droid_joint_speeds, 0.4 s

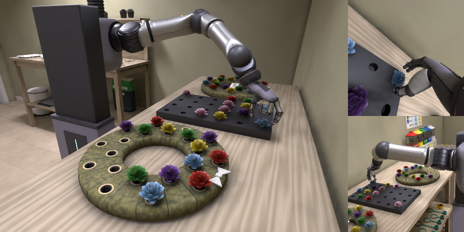R joints 119 58 -91 86 103 -40 -53, -35 -703 920, 0 0 -100, -30 -95 0, 53, tips 13 7 104, 20 73 105, 5 73 106, -8 34 55. Torso joints 768. Base. Camera -698 -695 1177, 84 38 -39, 41 -91 1

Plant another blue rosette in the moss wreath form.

[0.00, 0.01, 0.02, 0.00, 0.02, 0.02, -0.03, 0.52, 0.000, 0.012, 0.000, 0.000, -0.016, 0.000, 0.000, -0.014, 0.000, 0.000, 0.000, 0.000, 0.000, 0.000, 0.000, 0.000]
